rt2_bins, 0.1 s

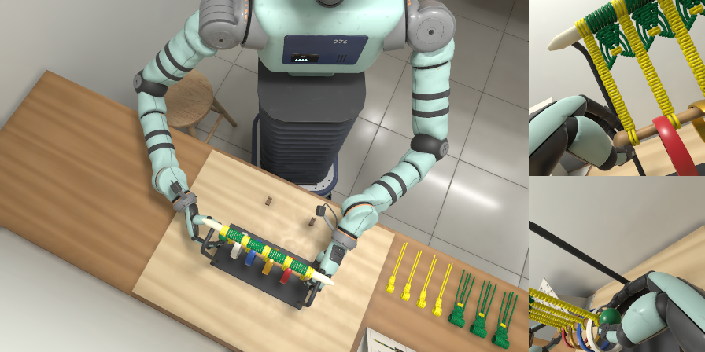R 517 -245 936, 29 96 6, 91 -25 -34, 19, tips 13 23 104, 18 54 105, 3 55 105. L 617 -23 937, 43 -53 -73, -81 12 -57, 17, tips 13 -24 104, 18 -54 105, 3 -55 105. Base. Camera 659 -131 1895, -30 -1 -95, -1 100 0

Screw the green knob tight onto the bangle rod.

0 128 128 127 138 146 128 243 128 128 128 128 128 128 128 128 128 128 128 128 128 128 128 247 128 128 128 128 128 128 128 128 128 128 128 128
